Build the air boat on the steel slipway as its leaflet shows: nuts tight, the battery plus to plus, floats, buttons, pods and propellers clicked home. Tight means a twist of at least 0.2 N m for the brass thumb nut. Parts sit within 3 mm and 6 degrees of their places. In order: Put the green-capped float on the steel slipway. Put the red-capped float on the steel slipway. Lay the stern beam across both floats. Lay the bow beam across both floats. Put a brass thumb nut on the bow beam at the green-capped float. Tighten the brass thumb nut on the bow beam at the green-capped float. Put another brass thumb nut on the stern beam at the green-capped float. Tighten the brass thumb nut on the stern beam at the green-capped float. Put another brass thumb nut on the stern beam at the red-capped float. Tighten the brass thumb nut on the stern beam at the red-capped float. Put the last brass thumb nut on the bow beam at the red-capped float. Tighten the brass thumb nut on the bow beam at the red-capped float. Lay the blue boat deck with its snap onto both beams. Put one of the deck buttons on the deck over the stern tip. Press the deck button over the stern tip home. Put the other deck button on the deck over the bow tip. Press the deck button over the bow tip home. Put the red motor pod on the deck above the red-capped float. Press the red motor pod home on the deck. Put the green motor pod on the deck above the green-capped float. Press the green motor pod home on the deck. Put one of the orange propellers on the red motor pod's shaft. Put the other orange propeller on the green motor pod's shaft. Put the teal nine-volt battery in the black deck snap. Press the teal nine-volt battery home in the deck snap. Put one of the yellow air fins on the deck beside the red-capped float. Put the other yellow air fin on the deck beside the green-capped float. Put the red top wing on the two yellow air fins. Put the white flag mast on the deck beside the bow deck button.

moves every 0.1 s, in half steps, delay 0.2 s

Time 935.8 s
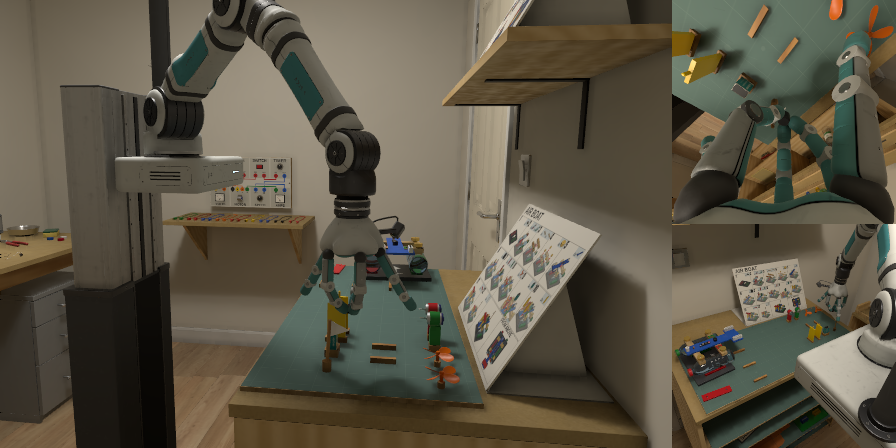C509 R507562451501600500467500406011t500488646i595469643m508511647r492512646l400467640e454429502

R526490628502460500500
R526492628502462500500
R524492627500462500500
R524492627500460500500
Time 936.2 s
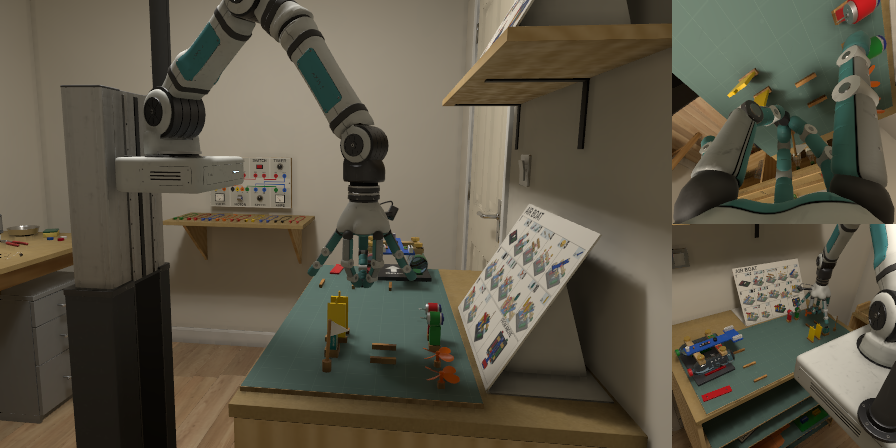C509 R513560479500600500496500400011t500488646i595469643m508511647r492512646l400467640e457420516

R524494627502460500500
R524496627502460500500
R526496628502460500500
R526496628502462500500
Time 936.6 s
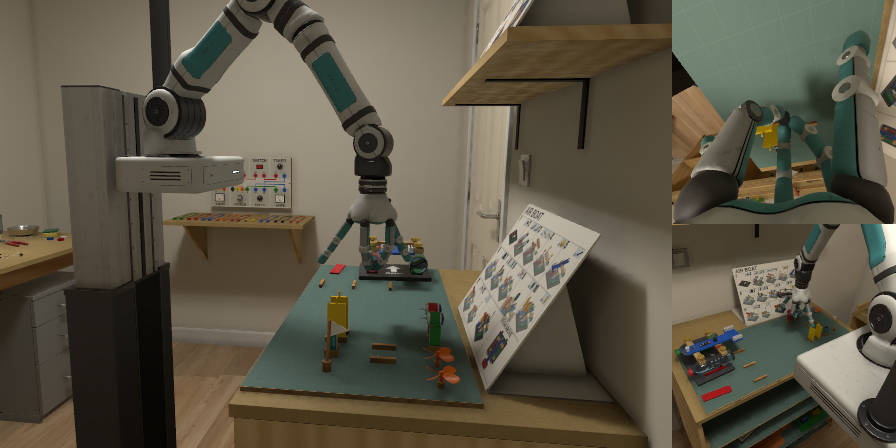C509 R520559507500600500526500403011t500488646i595469643m508511647r492512646l400467640e460416530

R524498627502462500500
R525498625502460500500
R525498625502460500500
R527496626502462498500
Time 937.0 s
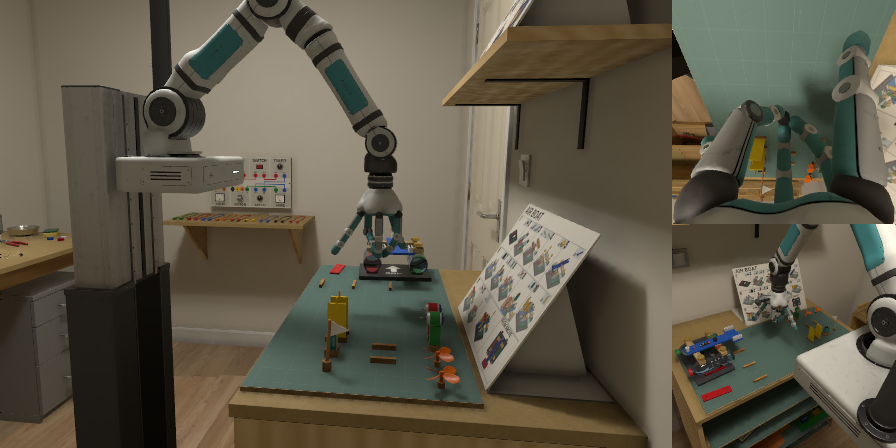C509 R526558535500600500553500415011t500488646i595469643m508511647r492512646l400467640e463416544

R525496625502462498500m494492494r504493496
R525498625502460500500
R525500625500460500500
R527498626502460498500
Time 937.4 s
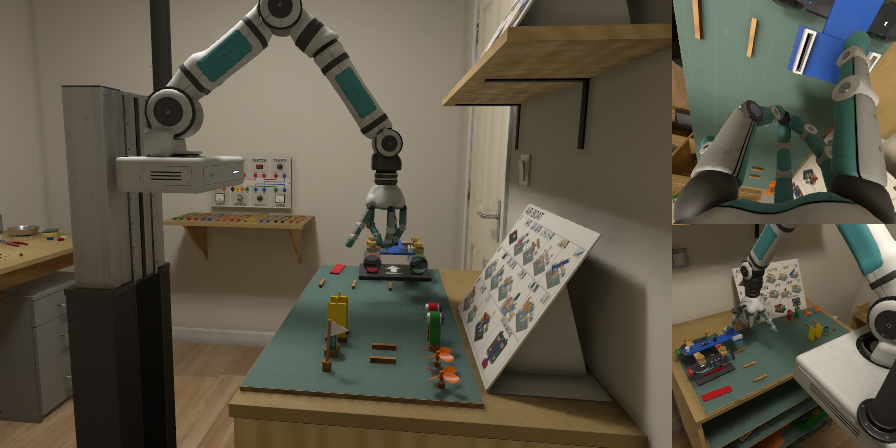C509 R532558563500600500576500435011t500488646i595469643m508511647r491512646l400467640e466418558

R525498625502460498500
R525498625502462500500
R525498621502462500500
R524498617502464500500
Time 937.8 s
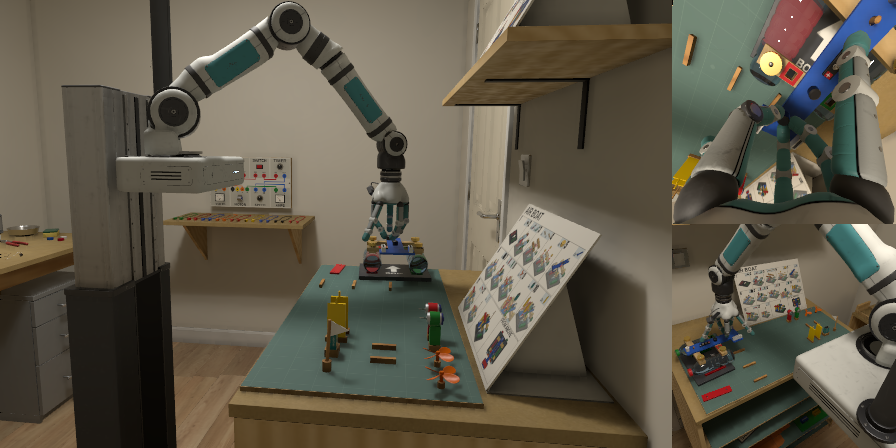C509 R539558592500600500592500461011t500487646i595469643m507511646r491511646l400467640e468424572

R518500596500470498500
R511506564500480498500
R505506533502488500500
R501502510
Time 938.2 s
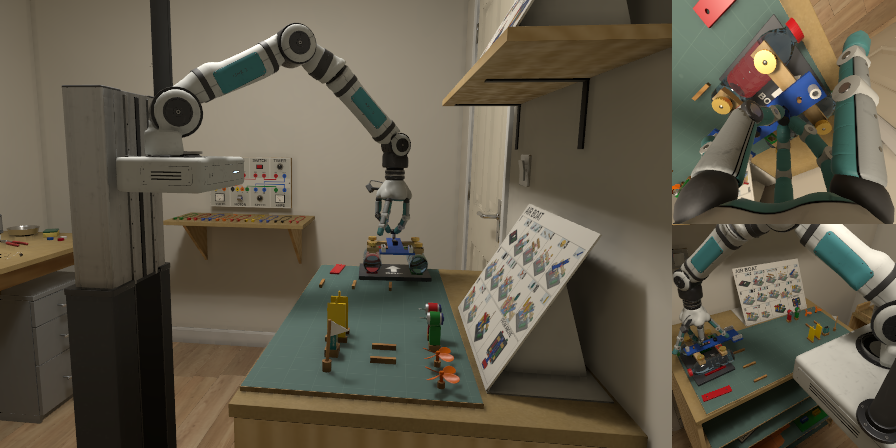C509 R544558617500600499599500487011t500487646i595469643m507511646r491511646l400467640e471433584

hold
hold
hold
hold
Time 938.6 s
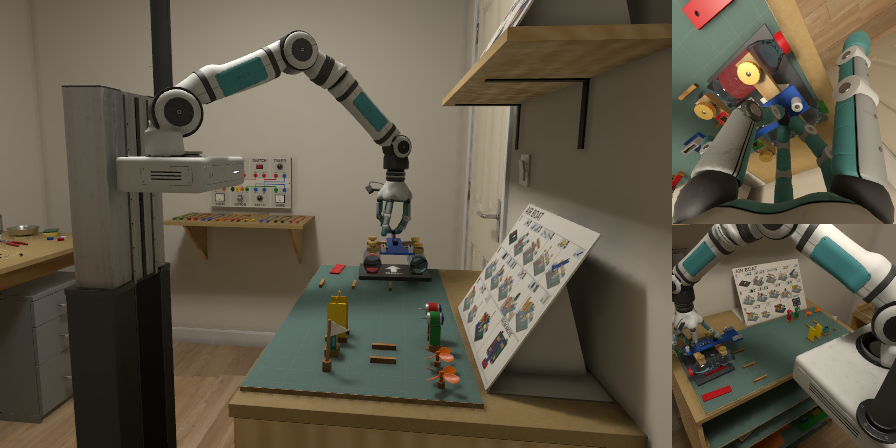C509 R545560621499600500600501492011t500487646i595469643m507511646r491511646l400467640e471436586

hold
R496498496
R497498494
hold
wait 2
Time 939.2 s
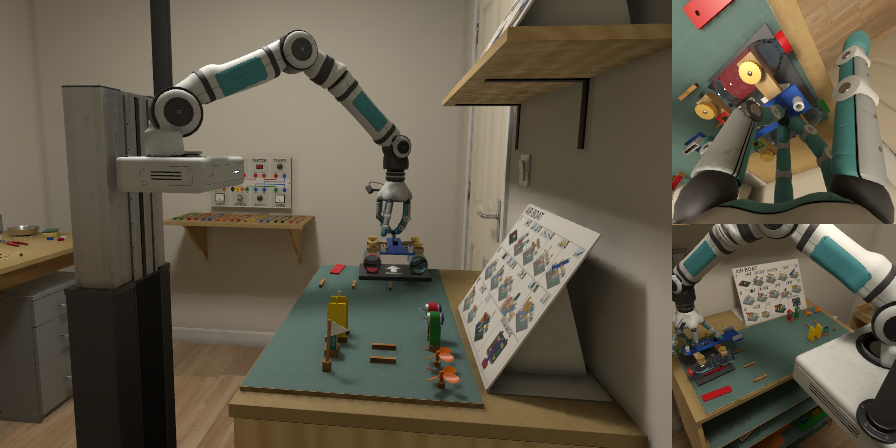C509 R545560621499600500600501492011t500487646i595469643m507511646r491511646l400467640e471435586

R498500500496500498500m496492495r506493495
R498502500490500497500
R498502500488500497500
R498502500490500497500
R498502500494500497500
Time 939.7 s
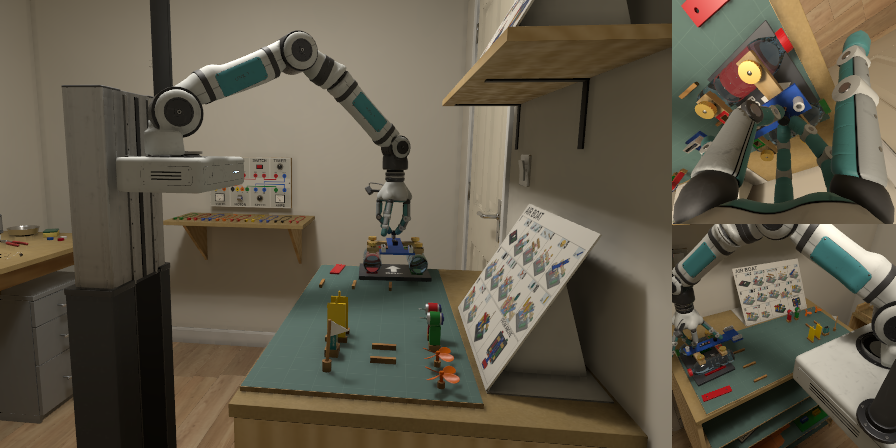C509 R545560621501600497600499492011t500487646i595469643m508511646r491512646l400467640e471436587

R496504498
R496506498
R496506498
R498506498
